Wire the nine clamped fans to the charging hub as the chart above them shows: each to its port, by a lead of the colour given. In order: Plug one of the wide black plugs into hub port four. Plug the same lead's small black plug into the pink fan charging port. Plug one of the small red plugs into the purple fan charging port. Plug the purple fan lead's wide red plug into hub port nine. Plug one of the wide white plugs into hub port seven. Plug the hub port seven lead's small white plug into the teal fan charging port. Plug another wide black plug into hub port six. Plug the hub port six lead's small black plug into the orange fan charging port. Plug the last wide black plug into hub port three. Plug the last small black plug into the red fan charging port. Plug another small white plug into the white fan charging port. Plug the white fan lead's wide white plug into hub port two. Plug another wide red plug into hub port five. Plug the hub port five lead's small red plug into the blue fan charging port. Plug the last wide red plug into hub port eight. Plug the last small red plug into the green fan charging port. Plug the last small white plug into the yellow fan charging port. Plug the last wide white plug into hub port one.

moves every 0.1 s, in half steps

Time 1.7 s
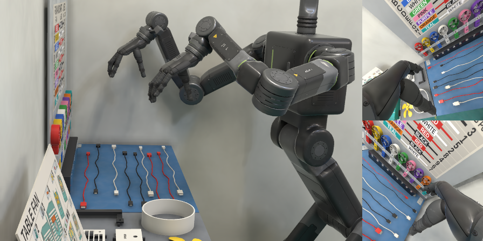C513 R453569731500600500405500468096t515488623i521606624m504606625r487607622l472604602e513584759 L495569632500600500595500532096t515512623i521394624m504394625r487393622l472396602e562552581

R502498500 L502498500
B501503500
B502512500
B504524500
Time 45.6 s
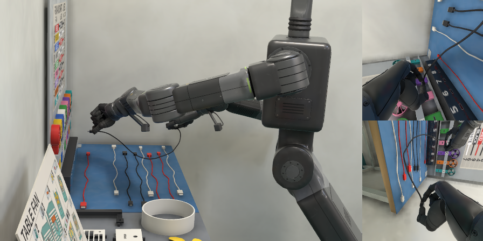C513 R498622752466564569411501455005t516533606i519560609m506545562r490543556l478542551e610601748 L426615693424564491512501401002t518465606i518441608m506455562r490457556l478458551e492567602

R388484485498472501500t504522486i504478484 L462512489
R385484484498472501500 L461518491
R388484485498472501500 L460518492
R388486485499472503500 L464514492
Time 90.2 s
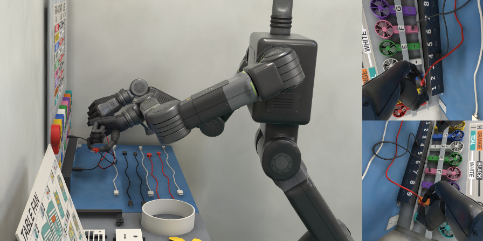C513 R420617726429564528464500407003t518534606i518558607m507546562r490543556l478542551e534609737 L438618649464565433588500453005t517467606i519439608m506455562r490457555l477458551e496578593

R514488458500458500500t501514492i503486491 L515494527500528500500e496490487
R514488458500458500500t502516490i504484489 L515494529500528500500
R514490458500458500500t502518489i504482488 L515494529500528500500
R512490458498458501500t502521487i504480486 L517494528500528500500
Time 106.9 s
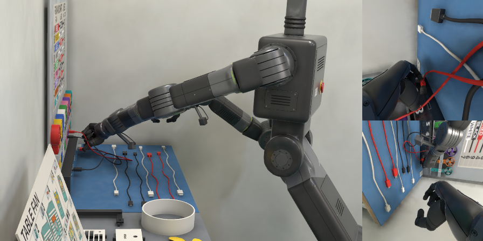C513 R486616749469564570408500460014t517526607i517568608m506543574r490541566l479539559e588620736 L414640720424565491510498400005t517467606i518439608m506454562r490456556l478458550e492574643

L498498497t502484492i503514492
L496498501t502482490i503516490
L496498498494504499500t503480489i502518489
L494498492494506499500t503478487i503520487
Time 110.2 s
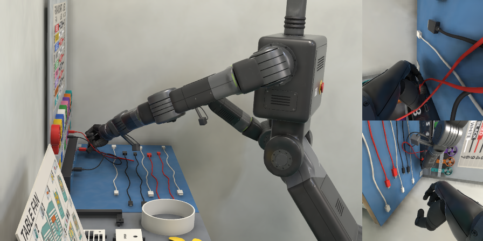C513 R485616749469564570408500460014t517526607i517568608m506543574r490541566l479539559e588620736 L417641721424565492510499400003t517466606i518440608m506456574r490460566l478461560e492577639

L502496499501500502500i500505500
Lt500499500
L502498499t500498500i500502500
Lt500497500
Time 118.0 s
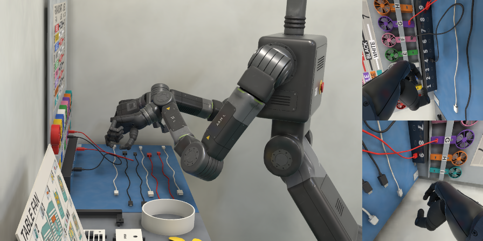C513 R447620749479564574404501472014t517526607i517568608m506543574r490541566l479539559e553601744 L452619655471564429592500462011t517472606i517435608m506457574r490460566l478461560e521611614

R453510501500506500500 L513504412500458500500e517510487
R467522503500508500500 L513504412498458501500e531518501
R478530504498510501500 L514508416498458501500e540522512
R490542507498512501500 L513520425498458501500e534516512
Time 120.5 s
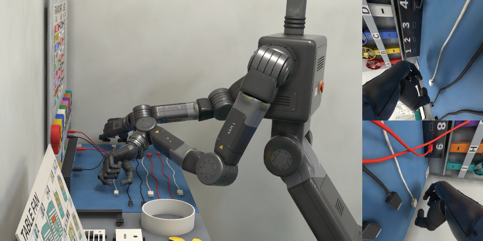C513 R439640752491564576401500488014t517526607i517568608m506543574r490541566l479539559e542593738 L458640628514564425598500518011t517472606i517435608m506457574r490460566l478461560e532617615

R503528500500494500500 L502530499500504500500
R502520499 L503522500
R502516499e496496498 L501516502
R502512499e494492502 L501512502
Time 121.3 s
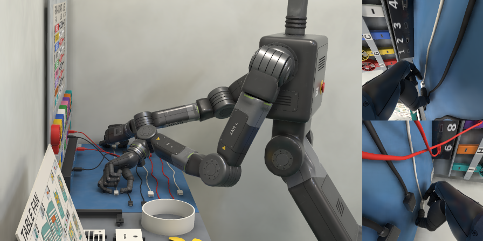C513 R439645752489564576401499486014t516526606i517567607m506543574r490541566l479539559e541591738 L458645628512565425599501516011t516471606i517434607m506457574r490460566l478461560e534617615

Lt502500501
hold
Rt503501500 L501510502500502497500
hold
Ri500500501
Rt502505500i501496500 Lt501496501i500505501
Li501505500
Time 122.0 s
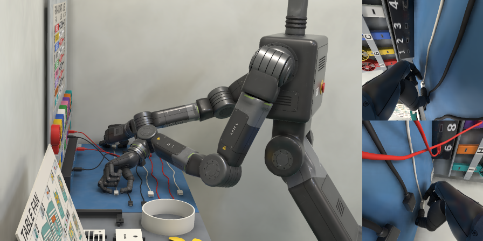C513 R439645752489564576401499486013t516527606i517567607m506543574r490541566l479539559e541591738 L458645628511565425599501515010t516471606i517434608m506457574r490460566l478461560e534617615

R503510500t501504500i500495500 Lt501496500
Ri501495500 Li501506500
Rt501502500i501495500 Lt501498500
Ri501495500 Lt501498500
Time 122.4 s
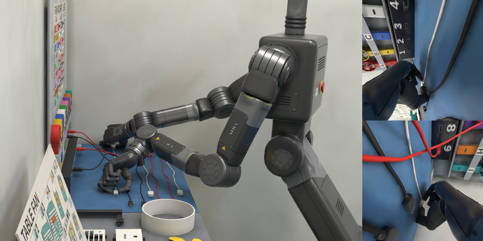C513 R439645752488564576401499485008t517531606i517565608m506543574r490541566l479539559e541591738 L457645628511565425599501515005t517467606i518437608m506457574r490460566l478461560e534617615

Rt501502500i501494499 Lt501498500i501506499
Rt501503500 Lt501498500
Ri501494499 Lt501498500
hold
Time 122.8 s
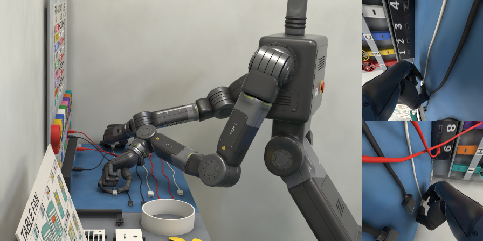C513 R439645752488564576401499485005t517533606i518563608m506543574r490541566l479539559e541591738 L457645628511565425599501515003t517465606i518438608m506457574r490460566l478461560e533617615

Rt501502499i501495498 Lt501498500
Rt502510494i503487493m500500498r500500498l500500498
Rt503518489i505480487m500500497r500500497 Li500501499
Rt503520488i505479486m500500497l501500497 Lt500502500i500502499
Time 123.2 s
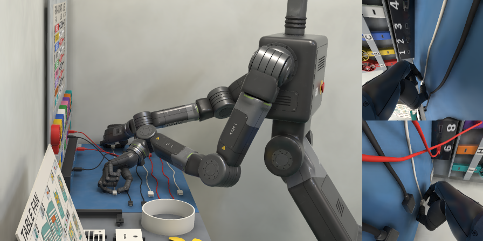C513 R439645752488564576401499485004t517534605i518562607m506543571r490541564l479539558e541591738 L457645628511565425599501516002t517464606i518437608m506457574r490460566l478461560e533617615

Ri505478486m500500497r500500497 Lt501494496i502510495m500500499r500500499l500500499
Rt503520488m500500497r500500497l501500498 Lt503486491i504518490m500500497r500500497l501500497
Rm500500497r500500497l500500498 L506510501t503480487i505523486
Ri505478486m500500497r500500497l500500498 Lt503481488i505521487m500500497r500500497l501499497
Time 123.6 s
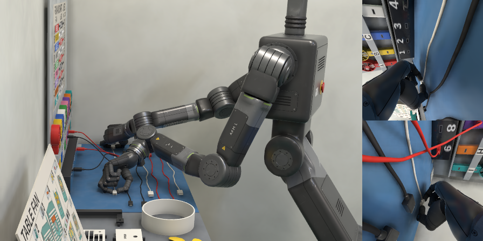C513 R439645752488564576401499485003t517535605i518562608m506543568r491540560l479540555e541591738 L457645628511565425599501515000t517463605i518438607m506457571r490460563l479461557e534617615

Lm500500497r500500497l501500497
Rm500500497r500501497l500501498 Lm500500497l500500498
Lm500500497r500500497l500500498
hold
Rm500501498r499501499l500501499 Lm500500497r499499497l500499498
hold
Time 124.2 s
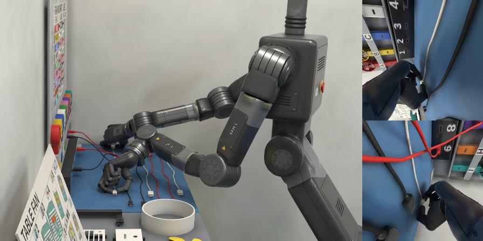C513 R439645752488564576401499485003t517535605i518563608m506544563r490542557l479541552e541591738 L457645628511565425599501515000t517462605i518438607m506456566r490459558l479460553e534617615

Lm500500497l500499498
Rm500501500r500501499l500501499
Lm500499498r500499499l500499499
R504510502
R504500502 L506502501
R506486501 L506494501m500499500r500499499
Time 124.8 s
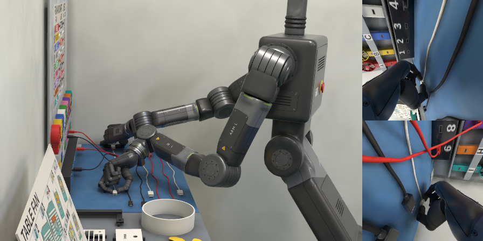C513 R439645752489565576401500486004t518534606i518562608m506545563r490543556l478542551e541591738 L457645628511565425599500515001t517463605i518438607m506455563r490458557l478459551e534617615

R506468498 L506484501499500498500
R504450492500498500500t502519488i505479487m500500499 L503472500
R506440475500492500500t501515491i504483490r500501499l500500499 L502458503t502484489i504518489r500499499l500499499
R509438456501482502500t500510494i503487493m500501498r500501498 L501450504500502500500t501489492i503514492m500500498
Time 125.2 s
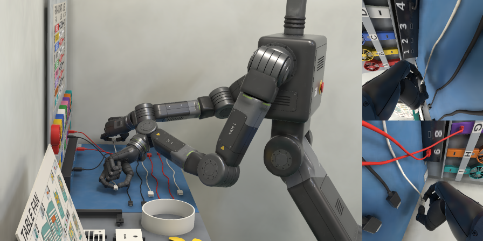C513 R439637750488565575401500484004t519534606i518562608m506545562r490543556l478542551e543592742 L458641628512565425599500515001t518463606i518439608m506455563r490457556l478458551e533617615

R513440435500474500500t500508495i502489494m500501499r500501499 L500440510500506500500t500493495i502510495
R514444419500468500500t500511494i502487493 L500434513500512500500m500500499
R515446413500464500500t501514492i503486491m500499501l500500501e510502520 L499430516500516500500m500500501
R515450418500466500500t501517491i503484490r500500501e505498519 L501432514500518500500
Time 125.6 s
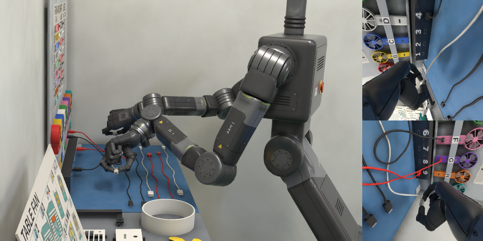C513 R441625733470564571408500461004t518534606i523561608m506545562r490544555l478542550e546594746 L457627630505565424600500507002t517464605i518440607m506455562r490457555l478458550e531616614

R513460438500474500500t501518489i502482488e501494514 L501444512498516501500
R509472456500482500500t503520488i498481487 L502460509498512501500
R503484478500490500500t503516491i499484490 L501478504
Rt503512494i501487493m500501499r499501499l501500499
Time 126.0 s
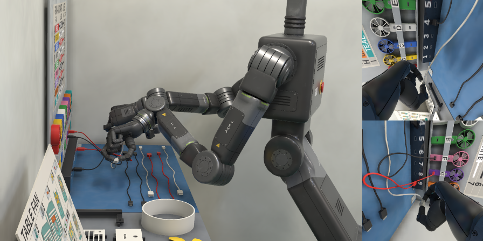C513 R442621725462564567413500451004t518533606i518561608m506545562r490543556l478542551e546593748 L457621632500565424600501500002t517464605i518440607m506455562r490457555l478458550e529615613

R502498499t502509495i502490495r499500499
L501498502500500500500
Rm500500501
hold
hold
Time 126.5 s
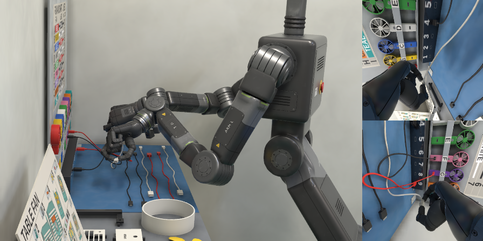C513 R442621725462564567413500451005t518533606i519561608m506546562r489543555l478542550e546593748 L456621632500565424600500500002t517464605i518440607m506455562r490457555l478458550e529615613

Re509518483
Re518534464
Re523544447
Re522540443
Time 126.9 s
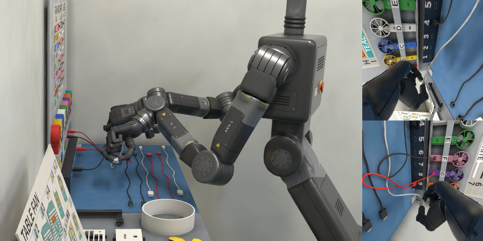C513 R442621725463565567413500451005t518533606i519561608m506546562r489543555l478542550e549598742 L456621632500565424600500500002t517464605i518440607m506455562r490457555l478458550e529615613

Re521536441
Re518532438
Re518526438
hold
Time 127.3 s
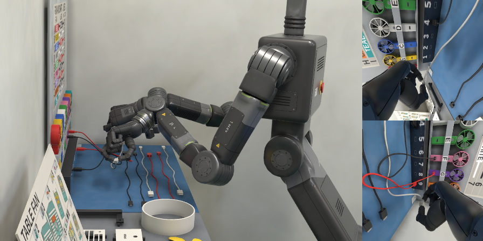C513 R442621725463565566413500451005t518533606i519561608m506546562r489543555l478542550e552604731 L456621632500565424600500500002t517464605i518440607m506455562r490457555l478458550e529615613

hold
Re502502493
hold
hold
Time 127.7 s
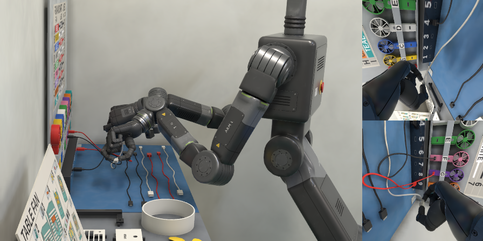C513 R442621725462564567413500451005t518533606i519561608m506546562r489543555l478542550e553605728 L456621632500565424600500500002t517464605i518440607m506455562r490457555l478458550e529615613

hold
B501501495
B504504481
B508507463
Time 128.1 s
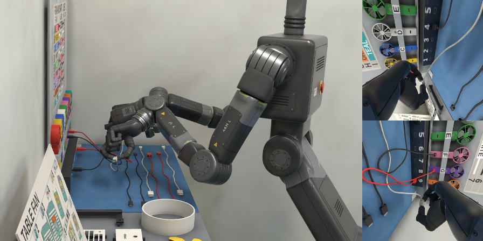C513 R444620729465564568411500454005t518533606i519561608m506546562r489543555l478542550e554605728 L454620636497565424600501496002t517464605i518440607m506455562r490457555l478458550e527615614

B511509451
B512510450
B510508458
B506505475
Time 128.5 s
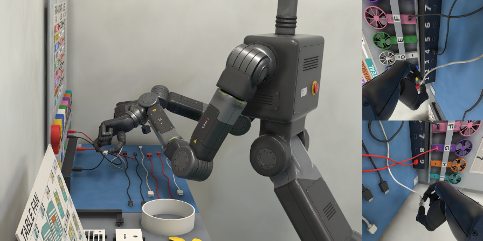C513 R446621745474564572406500465005t518533606i519561608m506546562r489543555l478542550e556605731 L445621651488565425599500484002t517464605i518440607m506455562r490457555l478458550e514615621

hold
hold
hold
hold
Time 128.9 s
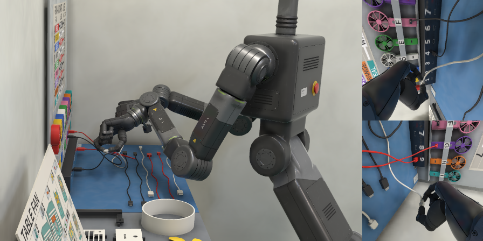C513 R448621747474564572406500467005t518533606i519561608m506546562r489543555l478542550e557605731 L446621653486565425598500483002t517464605i518440607m506455562r490457555l478458550e513615622

hold
hold
hold
hold
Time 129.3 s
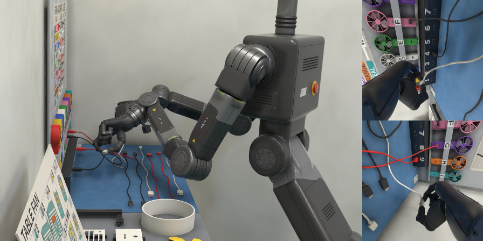C513 R447621747475564572406500467005t518533606i519561608m506546562r489543555l478542550e557605731 L445621653487565425598500483002t517464605i518440607m506455562r490457555l478458550e513615622

R516498504e511504518 L494494536500516500500
R529498507500498500500e521506536 L484492573500532500500
R537500510e529506548 L477490599500542500500
R537498510e529504546 L478490597500540500500t502490495i502510494
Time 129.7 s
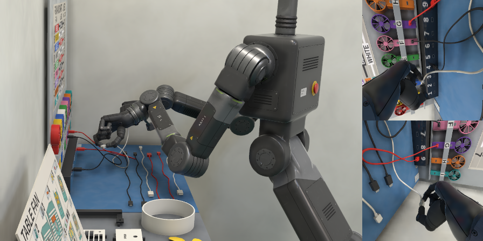C513 R452621748474564572406500466005t518533606i519561608m506546562r489543555l478542550e560606736 L441620666472564429593500463002t517464605i518440607m506455562r490457555l478458550e511614626

R537500507500498500500e528506537 L478490597500542500500t502488494i502512493
R537498507e528504537 L478490597500542500500t502486492i503514491
R537500507e528500540 L478490597501544501500t502484490i503516490e461474516
R536498509500498500500e530500536 L477490596501542501500t502482489i504518489e445464506
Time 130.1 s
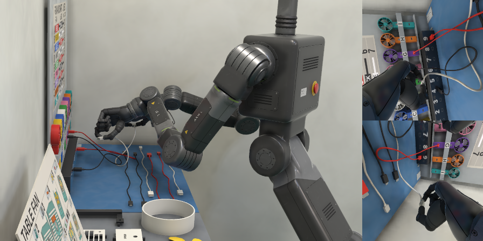C513 R459621749473564572406500465005t518533606i519561608m506546562r489543555l478542550e566607744 L436618686453564439579500439001t518464605i519440608m506455562r490457555l478458550e506611632

R536500509 L475490594501542501500t503480487i504520487e441460505
R537500507499498499500 L477490593501542499500i503520486
R537498507 L478490594501544499500t503478486i504521485
R536496509500498500500 L477490596503544500500
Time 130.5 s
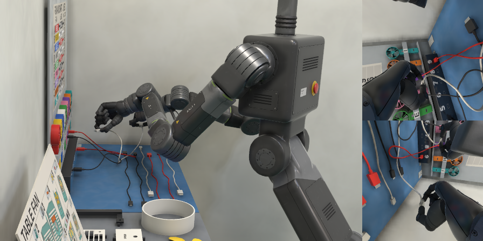C513 R465621751472564571407500464005t518533606i519561608m506546562r489543555l478542550e572608748 L430617705439564454559500420001t517464605i519440608m506455562r490457555l478458550e497604635

R536500509 L477490596501542501500
R534500507500498500500 L478490594501542501500
R536500506e533512503 L478490594501542501500
R536498506500498500500e534512502 L475490592501542499500
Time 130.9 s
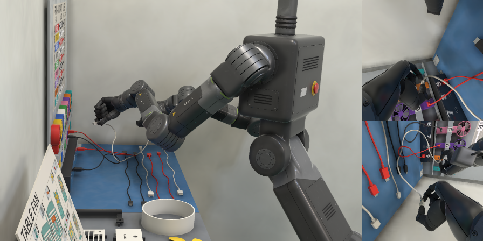C513 R472622752471565571407500462005t518533606i519561608m506546562r489543555l478542550e578610750 L425615724428564473535500406001t517463605i519440608m506455562r490457555l478458550e493598642

R537498507 L472490592501542499500
R536498509 L469494583503540500500
R536500509500498500500 L457506561503530500500
R534498507 L443518535503520500500
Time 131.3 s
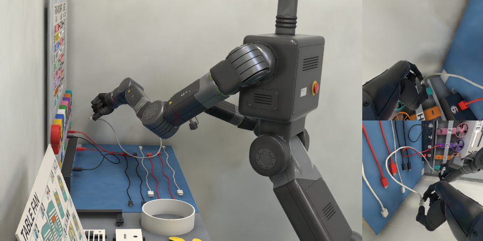C513 R479622754470564570408500461005t518533606i519561608m506546562r489543555l478542550e585611752 L417616739424564490514500401001t517463605i519440608m506455562r490457555l478458550e489590649

R534498504500498500500 L434524510
R531498504 L436524495
R526500505 L452516491
R519498504 L470506491
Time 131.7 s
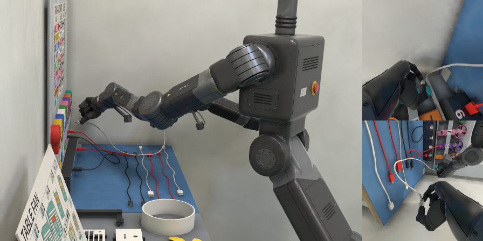C513 R484622755470565570408500460005t518533606i519561608m506546562r489543555l478542550e591611754 L406620740424565492511500401001t517463605i519440608m506455562r490457555l478458550e486584654

R510498501 L488500495
Lt504482489i504519488
L500498497t503486492i502515491m500500499r499499499
Lt503490495i502511494
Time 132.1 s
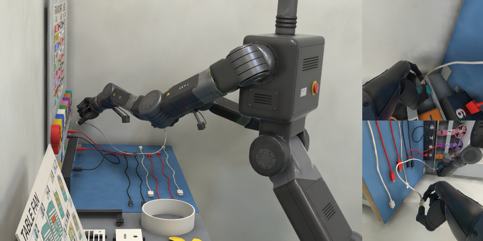C513 R485622755470564570408500461005t518533606i519561608m506546562r489543555l478542550e592611754 L405620739424565492510501401001t518463606i520440608m506455562r490457555l478458550e486583654

R501498499
R501498499500498500500 Lm500500501r500500501
hold
hold
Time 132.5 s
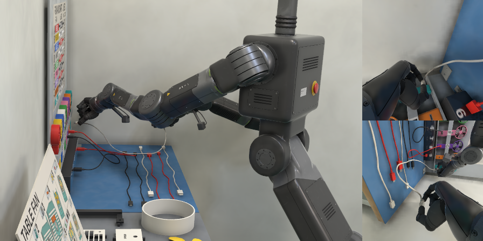C513 R485622755469565570408500460005t518533606i519561608m506546562r489543555l478542550e592611754 L405620739424565492510501401001t519464606i518440608m506455562r490456556l478457550e486583654

hold
hold
hold
hold
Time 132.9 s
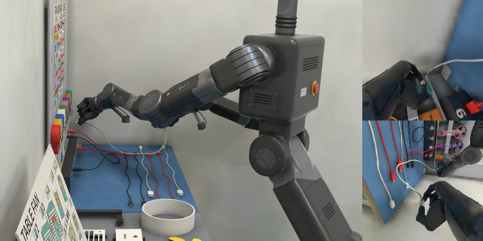C513 R485622755469565570408500460005t518533606i519561608m506546562r489543555l478542550e592611755 L405620739424565492510501401001t519464606i518441608m506455562r490456556l478458550e486583654

L497496494
L493496493500502500500
L490494493501502501500
L491496495
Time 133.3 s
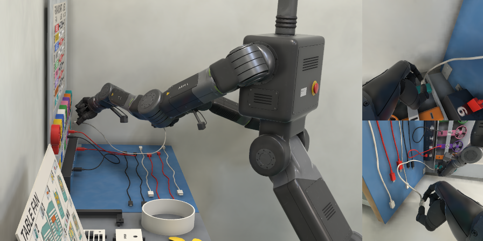C513 R485622755469565570408500460005t518533606i519561608m506546562r489543555l478542550e592611755 L404620739424564493509501400001t519464606i518441608m506455562r490456556l478458550e485582654

L494498495
L495498493
L499498499
L497498503501500501500
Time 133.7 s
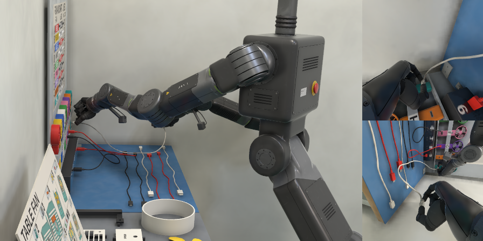C513 R485622755469565570408500460005t518533606i519561608m506546562r489543555l478542550e592611755 L402620738424564494510501400001t519463606i518441608m506455562r490456556l478458550e485582654

L499498501
L500498494t500490495
L498498496
L496500499501500499500
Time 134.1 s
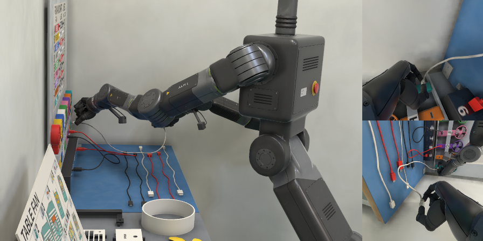C513 R485622755469565570408500460005t518533606i519561608m506546562r489543555l478542550e592611755 L402620739423564494509502400001t519464606i518441608m506455562r490456556l478458550e485582654

L494500495507504501500t500488493i503512493l501501501
L495502487514506502500t500486492i503514492
L495506490511502502500t500484490i502516489
L493506499506494500500t502482489i502519487
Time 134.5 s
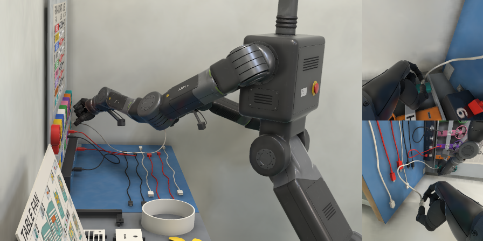C513 R485622755469565570408500460005t518533606i519561608m506546562r489543555l478542550e592611755 L402620738423563500507509401001t518463605i520440608m506455562r490456556l478458551e485584651

L492498503493490499500t503480488i503520486
L489490503484490496500t503479487i504521485
L488496495479498497500
L490504488479504497500
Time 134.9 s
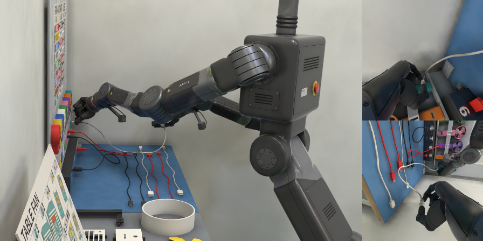C513 R485622755469565570408500460005t518533606i519561608m506546562r489543555l478542550e592611755 L402620739424564491512501401001t519464605i518440608m506455562r490456556l478458551e485580657

L490502490487508499500
L487494493497508500500
L487498491507502501500
L487504488513496501500
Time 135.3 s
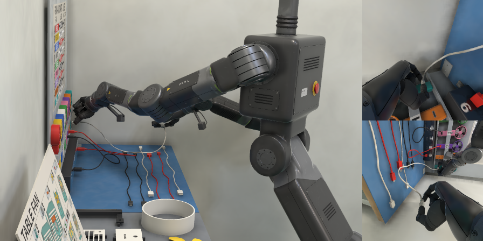C513 R485622755469565570408500460005t518533606i519561608m506546562r489543555l478542550e592611755 L401620739424564493508498400001t520464605i518440608m506455562r490456556l478458551e484579656

L488506489
L488502492501496501500
L487498493497498500500
hold
